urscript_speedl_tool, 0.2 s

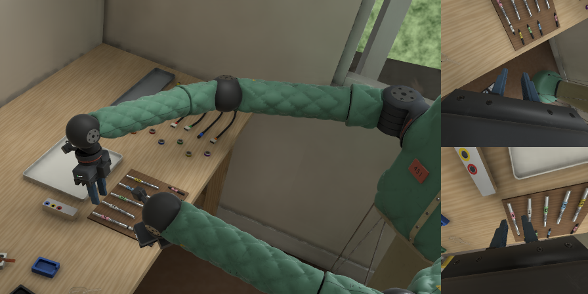R -150 993 1006, 24 97 -9, 33 0 94, 30. L 23 924 822, 0 88 47, 86 -24 45, 30. Camera 1852, 12 60 79, 98 -19 0

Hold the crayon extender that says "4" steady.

speedl(in_tool([0.002, -0.002, 0.003, 0.00, 0.00, 0.00]), a=5) # right
rq_move(186) # right
speedl(in_tool([-0.023, -0.066, 0.127, -0.11, 0.16, -0.62]), a=5) # left
rq_move(186) # left
